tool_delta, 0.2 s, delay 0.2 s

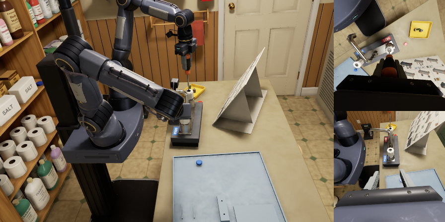R -20 587 812, 7 71 70, 100 0 -9, 58. L 41 574 1202, 0 100 0, 64 0 77, 29. Base. Camera 867, -6 57 82, 100 10 0

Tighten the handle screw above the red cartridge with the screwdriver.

L500502505500500613471 B500500500
